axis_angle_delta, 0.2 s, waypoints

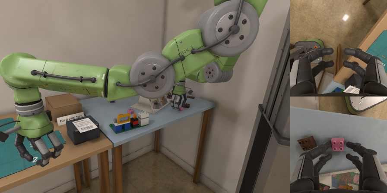R 311 -451 23, 0 0 -100, 36 93 0, 38, tips 18 -27 147, 18 27 147, -18 28 146, -18 -27 147. L 542 365 123, -1 0 -100, 100 -4 -1, 23, tips 19 19 130, 18 -20 130, -18 -19 131, -18 19 131. Base. Camera 126 629 467, 35 -88 -34, -92 -38 3

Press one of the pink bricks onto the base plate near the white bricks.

right position: 0.0 0.0 -0.2; rotation: -0.53 -0.85 0.04 0.1; gripper: 2.9; thumb: 0.0 0.5 0.0; index: 0.0 -0.6 0.0; middle: 0.0 -0.4 0.0; ring: 0.0 0.6 0.0
left position: 0.0 0.0 0.0; rotation: -0.97 -0.23 0.02 0.1; gripper: 2.3; thumb: 0.0 0.0 0.0; index: 0.0 0.0 0.0; middle: 0.0 0.0 0.0; ring: 0.0 0.0 -0.1
base: 0.0 0.0 0.0
